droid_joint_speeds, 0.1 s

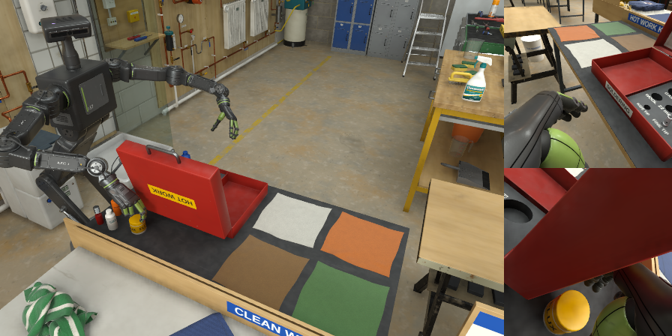R joints 73 74 -90 100 54 -47 50, 509 -410 82, 0 0 -100, 99 -15 0, 75, tips 15 1 125, 23 92 125, 6 91 126, -10 40 66, -22 39 60. L joints 75 39 -79 55 120 -51 -5, 642 188 149, -19 -58 -79, -96 29 2, 96, tips 15 12 123, 21 -106 124, 4 -106 125, -13 -107 122, -28 -104 102. Torso joints 429. Base. Camera 1242 -1271 996, -24 79 -56, 95 30 1

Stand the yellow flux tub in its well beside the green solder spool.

[-0.01, -0.01, 0.00, -0.01, -0.01, 0.01, 0.01, 0.22, 0.000, 0.000, 0.000, 0.000, 0.000, 0.000, 0.000, 0.000, 0.000, 0.000, 0.000, 0.000, 0.000, 0.000, 0.000, 0.00, 0.00, 0.00, 0.00, 0.00, 0.00, 0.00, 0.00, 0.000, 0.000, 0.000, 0.000, 0.000, 0.000, 0.000, 0.000, 0.000, 0.000, 0.000, 0.000, 0.000, 0.000, 0.000, 0.000, 0.000, 0.000, 0.00]
